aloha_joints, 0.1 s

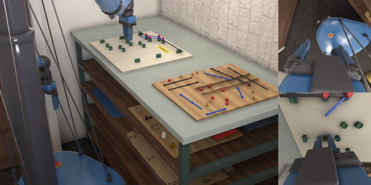R joints -28 48 41 0 -89 44, 619 71 819, 0 0 -100, -27 -96 0, 22. L joints 0 -37 99 0 -61 0, 151 216 581, 0 0 -100, 0 -100 0, 94. Torso joints 636. Base. Camera -876 -1206 1508, 69 56 -46, 62 -79 -4
[0.002, -0.651, 1.722, 0.000, -1.070, -0.002, 1.00, -0.489, 0.837, 0.720, -0.001, -1.560, 0.767, 0.24, 0.636, 0.000, 0.000, 0.000]

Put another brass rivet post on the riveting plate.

[0.003, -0.651, 1.721, 0.000, -1.070, -0.003, 1.00, -0.489, 0.836, 0.733, -0.001, -1.572, 0.767, 0.24, 0.636, 0.000, 0.000, 0.000]
